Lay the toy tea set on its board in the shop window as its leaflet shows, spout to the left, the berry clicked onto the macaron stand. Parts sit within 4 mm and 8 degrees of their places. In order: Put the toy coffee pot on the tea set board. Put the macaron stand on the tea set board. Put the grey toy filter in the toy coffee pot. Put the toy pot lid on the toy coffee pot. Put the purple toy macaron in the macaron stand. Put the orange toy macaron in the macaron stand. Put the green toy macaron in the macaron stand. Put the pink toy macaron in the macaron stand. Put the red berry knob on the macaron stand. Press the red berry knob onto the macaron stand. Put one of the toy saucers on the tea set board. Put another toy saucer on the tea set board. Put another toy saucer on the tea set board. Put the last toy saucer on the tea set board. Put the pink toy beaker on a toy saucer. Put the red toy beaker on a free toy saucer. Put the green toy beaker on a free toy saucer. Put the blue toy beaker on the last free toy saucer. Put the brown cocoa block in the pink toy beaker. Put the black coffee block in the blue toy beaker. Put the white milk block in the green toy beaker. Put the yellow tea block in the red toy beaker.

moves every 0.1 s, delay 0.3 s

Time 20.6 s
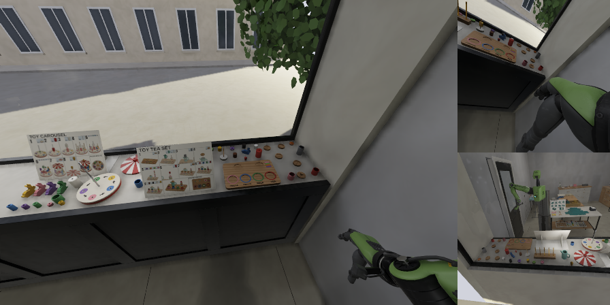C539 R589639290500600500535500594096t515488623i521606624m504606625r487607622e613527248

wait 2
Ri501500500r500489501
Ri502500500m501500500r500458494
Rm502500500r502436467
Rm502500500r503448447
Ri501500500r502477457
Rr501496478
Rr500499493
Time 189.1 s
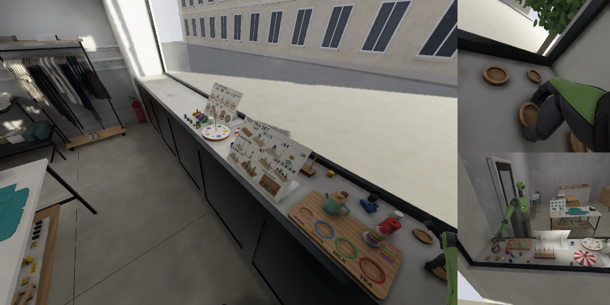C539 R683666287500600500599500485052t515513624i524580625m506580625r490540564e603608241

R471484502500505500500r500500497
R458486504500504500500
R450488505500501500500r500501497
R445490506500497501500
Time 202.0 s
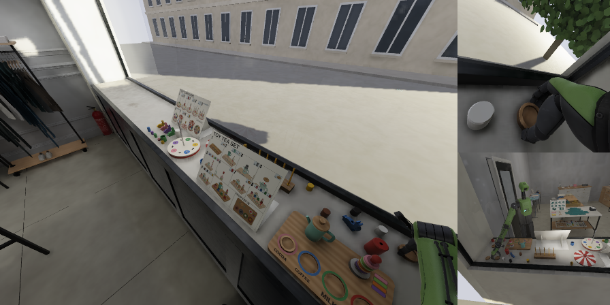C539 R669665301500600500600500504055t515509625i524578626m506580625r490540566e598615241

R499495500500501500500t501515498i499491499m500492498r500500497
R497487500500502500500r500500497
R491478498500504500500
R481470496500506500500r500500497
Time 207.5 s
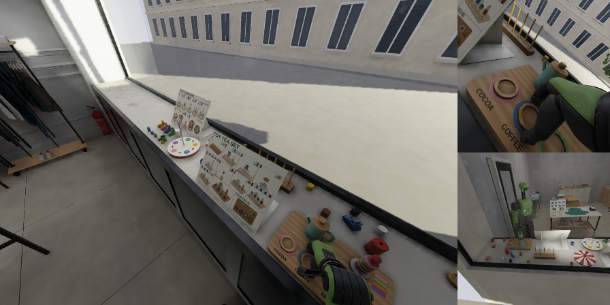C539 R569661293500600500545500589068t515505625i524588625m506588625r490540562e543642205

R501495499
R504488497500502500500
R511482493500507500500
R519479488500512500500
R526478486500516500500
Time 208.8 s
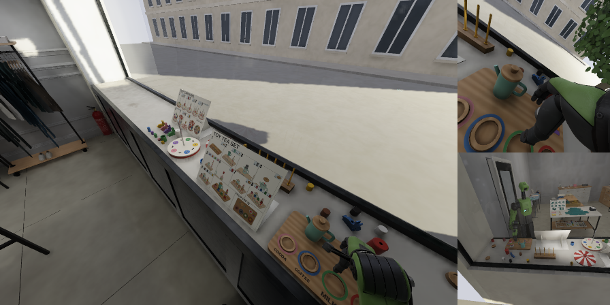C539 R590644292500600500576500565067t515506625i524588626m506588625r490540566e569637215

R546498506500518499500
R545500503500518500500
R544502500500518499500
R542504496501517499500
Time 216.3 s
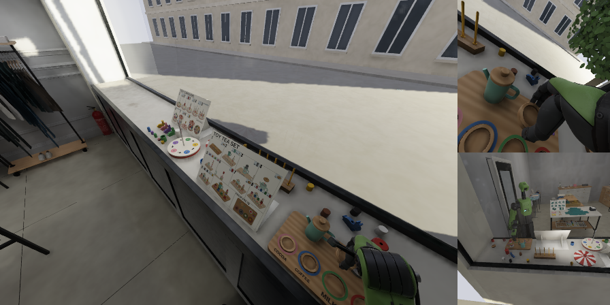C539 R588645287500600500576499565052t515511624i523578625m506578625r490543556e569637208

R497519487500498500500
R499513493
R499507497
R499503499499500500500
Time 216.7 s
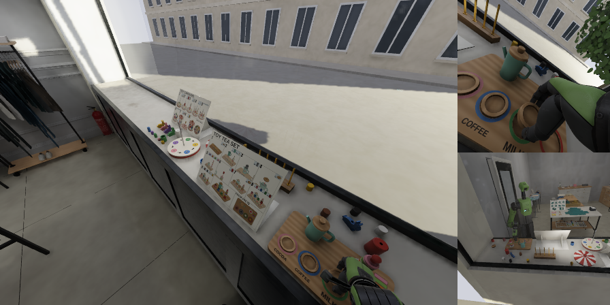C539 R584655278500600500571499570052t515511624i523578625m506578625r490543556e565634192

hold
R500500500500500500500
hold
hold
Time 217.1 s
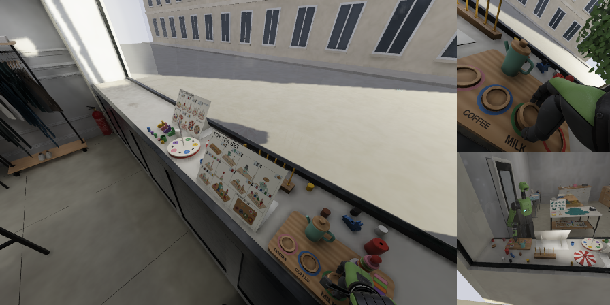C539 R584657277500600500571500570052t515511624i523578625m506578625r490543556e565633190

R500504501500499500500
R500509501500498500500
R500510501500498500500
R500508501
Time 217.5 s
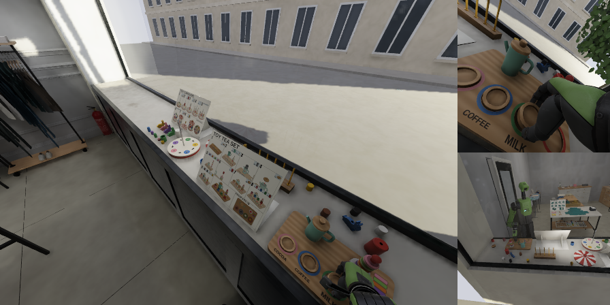C539 R584657277500600500571500571052t515511624i523578625m506578625r490543556e565633189

R500505500500499500500
R500502500
hold
hold
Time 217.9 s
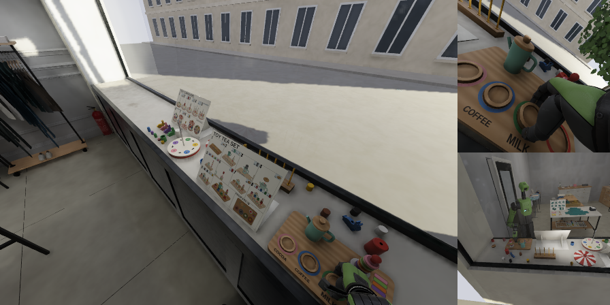C539 R584661278500600500569500572052t515511624i523578625m506578625r490543556e564633188

Rt500508500i500496500m500496500
Rt500499500i500499500m500499500
Rt500498500i500502500m500501500
Rt500498500i500503500m500503500
Rt500497500i500504500m500504500
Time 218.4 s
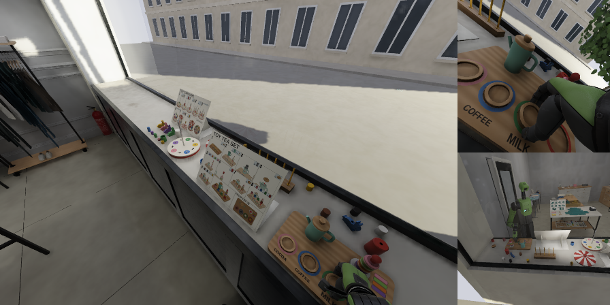C539 R584661278500600500569500572053t515511624i524578625m506578626r490543556e564633188

Rt500494500i500508500m500509500r500499502
Rt500497500m500507500r500498506
Rr500497507
Rr500498506
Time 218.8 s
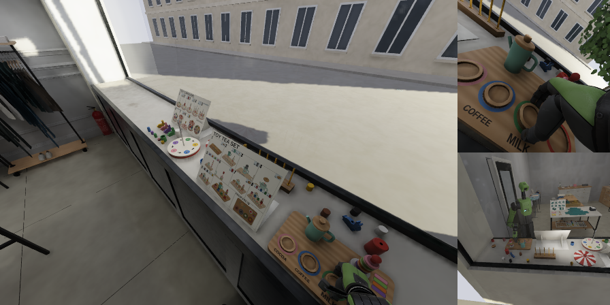C539 R584661278500600500569500572062t515506624i524583625m506583626r490543556e564633188

Rr500499505
hold
hold
R501496499500502500500
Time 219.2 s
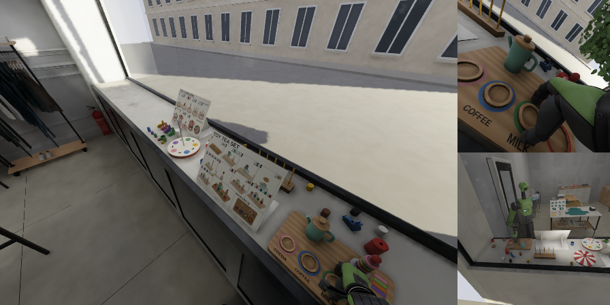C539 R584661278500600500569500572068t515505624i524588625m506588626r490540563e564633188

R504489496500505500500
R509486490500509500500
R516490483500513500500
R521495480500517500500
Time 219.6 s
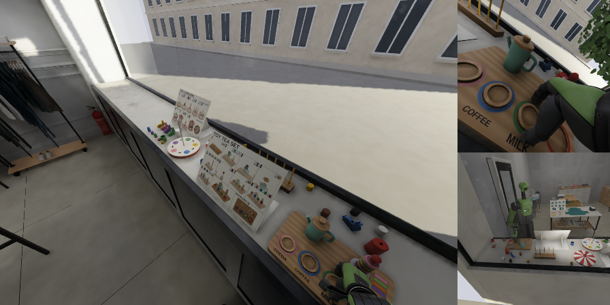C539 R584660277500600500570500571068t515505624i524588625m506588626r490540566e564633188

R523498483500518500500
R523499489500518500500
R523500494500518500500
R524500499500518500500
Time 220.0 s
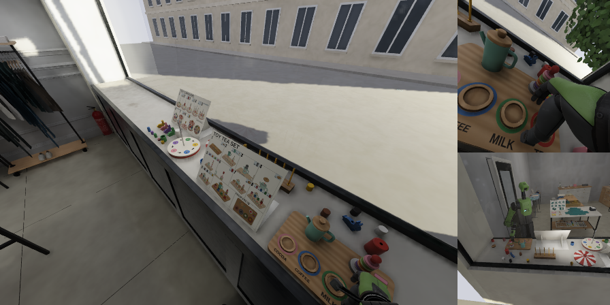C539 R591656271500600500583500556068t515505624i524588625m506588626r490540566e573627185

R525500502499518500500
R526499505499518500500
R527499506500518500500
R527499507500517500500
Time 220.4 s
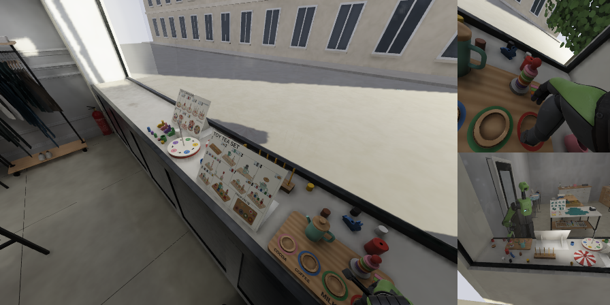C539 R602656269500600500596500529068t515505624i524588625m506588626r490540566e581625188

R528499507500517500500
R529500507500518500500
R531500507500518500500
R533499508500518499500
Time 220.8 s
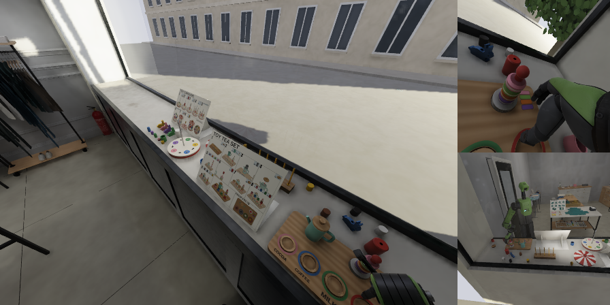C539 R611656271500600500600500507068t515505624i524588625m506588626r490540566e584626195

R536499508500518499500
R541499509500517499500
R546499511500515500500
R550499512500512500500
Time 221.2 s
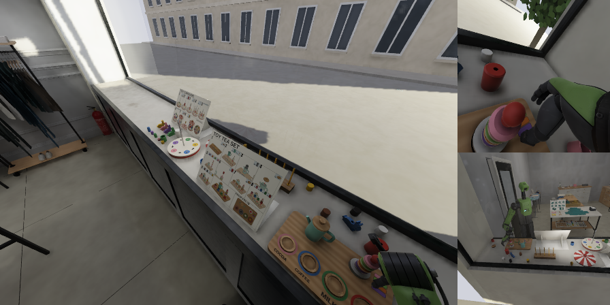C539 R624657275500600500598500481068t515505624i524588625m506588626r490540566e588626206

R551500512500507500500
R548499511
R541499509501499499500
R533499507501497499500
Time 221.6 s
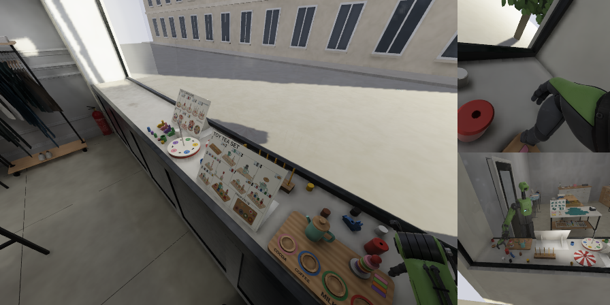C539 R643657280499600500592500462068t515505624i524588625m506588626r490540566e593623219

R524499505500497499500
R515499503500497499500
R507500501
hold
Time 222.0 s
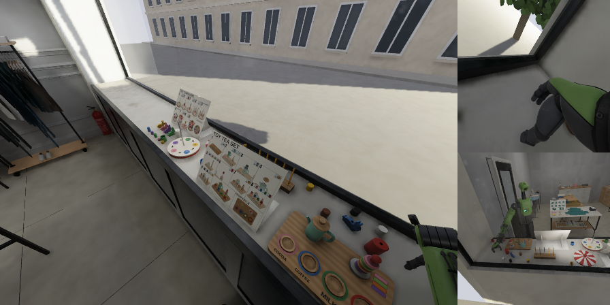C539 R659657284499600500593501462068t515505624i524588625m506588626r490540566e598618228

hold
hold
B496500497
B484500488
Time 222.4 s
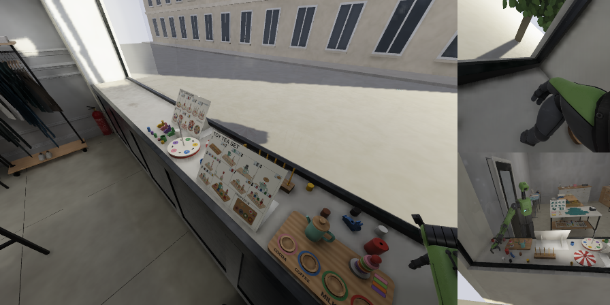C539 R662657284500600500593500464068t515505624i524588625m506588626r490540566e599616230

R499499499 B467501476
R499498495 B454501468
B449501465
B453501467
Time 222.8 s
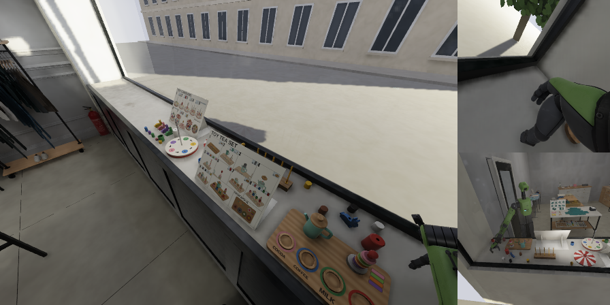C539 R662657283500600499593500464068t515505624i524588625m506588626r490540566e599616230

R499500503 B464501473
B481500486
R500502505
hold
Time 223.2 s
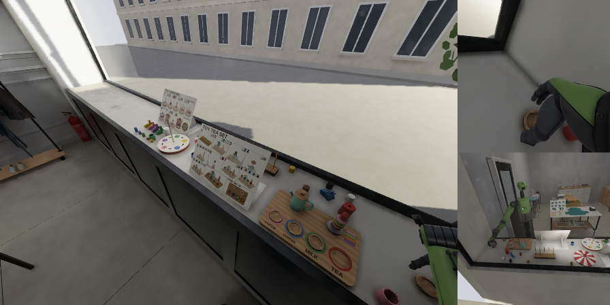C538 R662656285500600500593500464068t515505624i524588625m506588626r490540566e601616234

hold
hold
hold
R500499499
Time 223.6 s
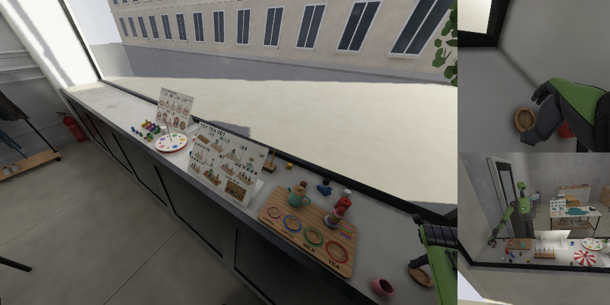C539 R662657284500600500593500464068t515505624i524588625m506588626r490540566e599616228

hold
hold
hold
hold
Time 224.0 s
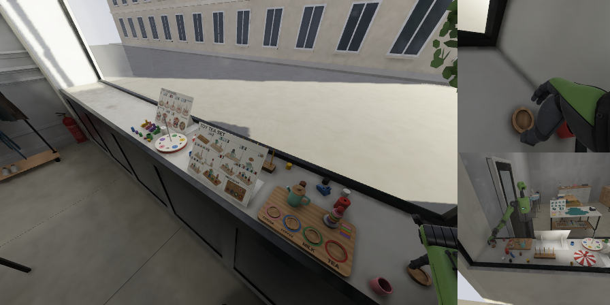C539 R662657284500600500593500464068t515505624i524588625m506588626r490540566e599616230

R500510499500498500500
R500520500500496500500
R500523500500495500500
R500517500500495500500
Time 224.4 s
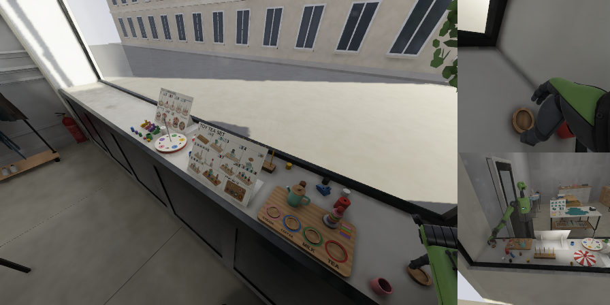C539 R662657284500600500594500465068t515505624i524588625m506588626r490540566e600616230

R500510500
R500505500500498500500
hold
hold
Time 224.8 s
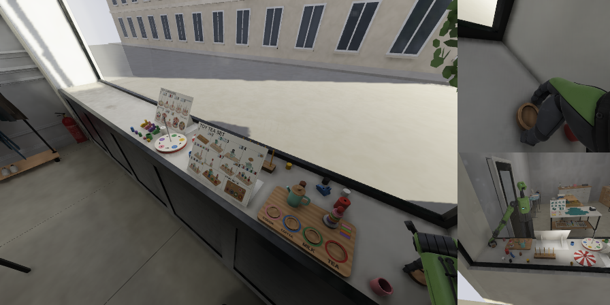C539 R662665284500600500596500471068t515505624i524588625m506588626r490540566e598618228

hold
Rt500506500i500495500m500495500
hold
Ri500495500m500495500
Rt500505500i500495500m500495500
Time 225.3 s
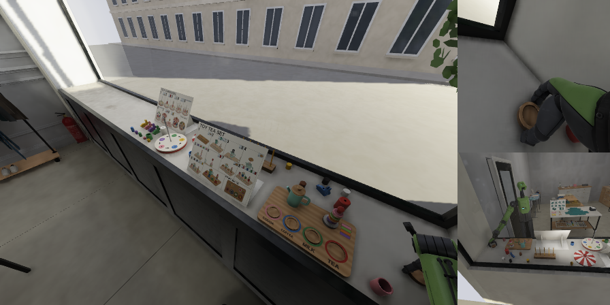C539 R662666284500600500596500472068t515505624i524588625m506588626r490540566e597619228

Ri500495500m500495500
Rt500504500i500495500m500495500
Rt500502500i500499500m500499499
Rt500509500i500497500m500497499r500500499
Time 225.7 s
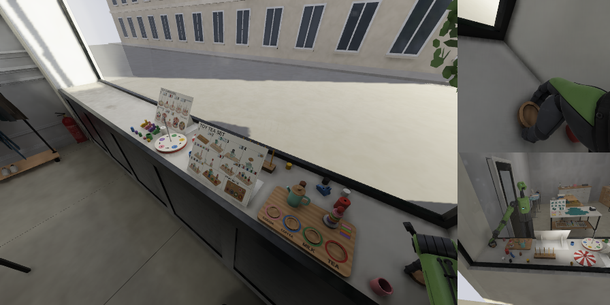C539 R662666284500600500596500472055t515511624i524581625m506581626r490540566e597619228

Rt501515499i499495500m500495499r500500497
Rt501516498i499494499m500494499
R498496500t501515498i499492499m500492499r500500497
R494489501500502500500i499491499r500500497
R485485504500500500500
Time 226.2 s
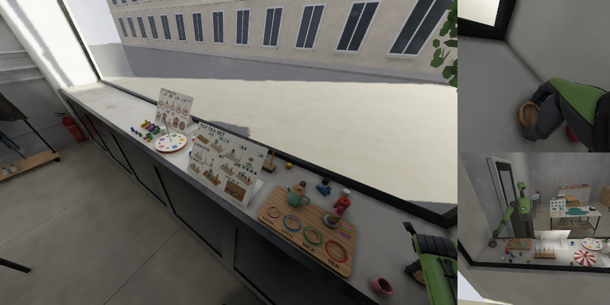C539 R662666284500600500596500472052t515513625i524581626m506580625r490540564e597619228

R473485508500495500500r500500497
R463489510500489500500
R459492511500485500500t501515498r500501497
R459495512500483500500
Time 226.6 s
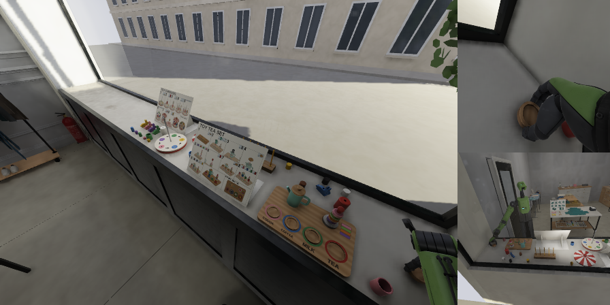C539 R658661285500600500596500472052t515513624i524580625m506579626r490540560e597619227

R460496512500482500500
R462496512500482500500r500501499
R464496511500482500500
R464497511500482500500
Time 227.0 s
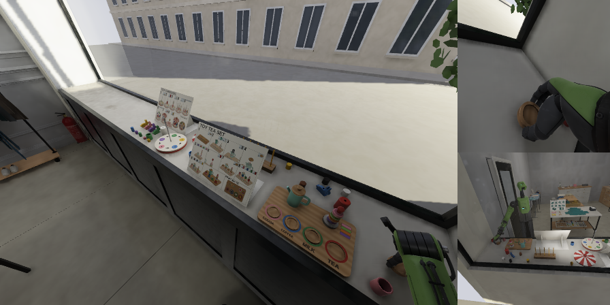C539 R642658289501600500600499493052t515513624i524580625m506579626r490541557e593623222

R464497511500482501500r500501499
R465497511500482501500
R465497511500482500500
R464497511500482500500
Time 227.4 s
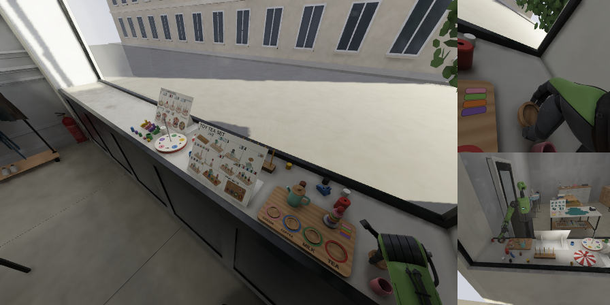C539 R627656293501600500598499520052t515513624i524580625m506579626r490542557e587628218

R464496511500482500500
R464497510500483501500
R465499510500483501500
R471503509500485500500
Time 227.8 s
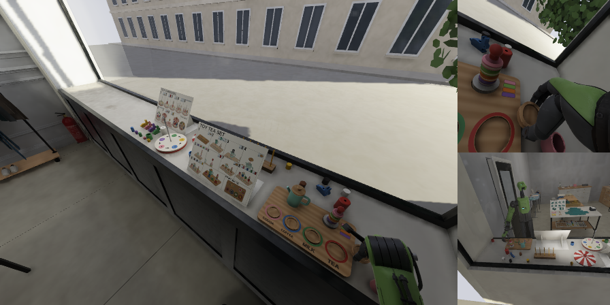C539 R613655298501600501590499544052t515513624i524580625m506579626r490543556e580632217

R480507506500489500500
R489508503500494501500
R495506501
hold
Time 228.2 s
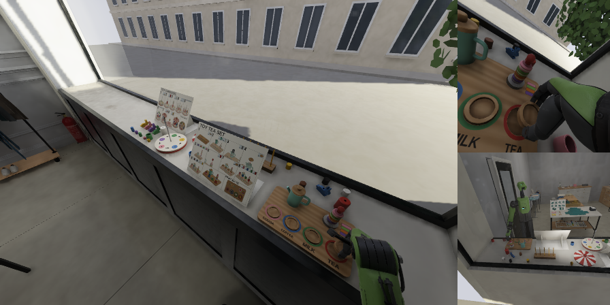C539 R601655301501600500577499563052t515513624i524580625m506579626r490543556e572636218

hold
hold
R500505501500499500500
R501510500
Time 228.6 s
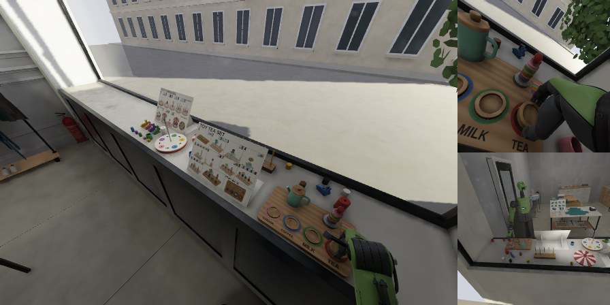C539 R598657302500600500575500566052t515513624i524580625m506579626r490543556e569637218

R501511500500499500500
R500509500500499500500
hold
hold
R500500500
